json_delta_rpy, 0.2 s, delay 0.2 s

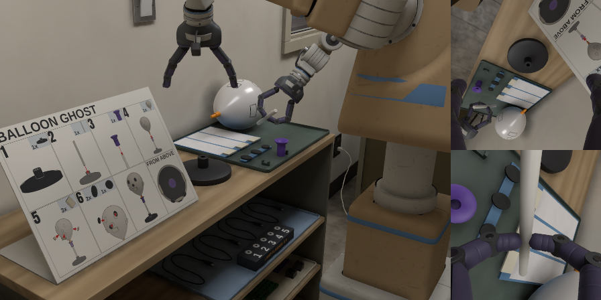R 495 -246 105, 38 56 -73, 71 33 62, 6, tips 0 -12 130, 0 10 131. L 431 147 302, 20 -28 -94, 82 58 0, 126, tips 0 75 146, 0 -74 147. Base. Camera -241 1013 560, 53 -77 -36, -82 -57 0

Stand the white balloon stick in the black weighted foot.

{"right": {"position": {"x": 7.9, "y": 48.8, "z": 16.6}, "rotation": {"roll": 8.0, "pitch": 5.1, "yaw": -8.8}, "grip": 0.00}, "left": {"position": {"x": 0.0, "y": 0.4, "z": -0.1}}}
